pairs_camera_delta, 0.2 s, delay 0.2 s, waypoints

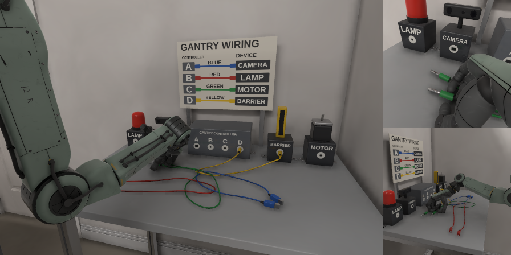R -134 148 889, -45 81 38, 26 -29 92, 14, tips 22 33 128, 23 79 130, 8 53 89, -13 48 80. Base. Camera 398, -3 -96 -29

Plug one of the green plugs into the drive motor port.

position x=-1 y=+7 z=-4 rotation rx=+0.1 ry=+0.2 rz=-0.3 grip=+1 thumb thumb_x=+0 thumb_y=+0 thumb_z=+0 index index_x=+0 index_y=+0 index_z=+0 middle middle_x=+0 middle_y=+0 middle_z=+0 ring ring_x=+0 ring_y=+0 ring_z=+0 | base forward=+0 left=+0 turn_left=+0.1
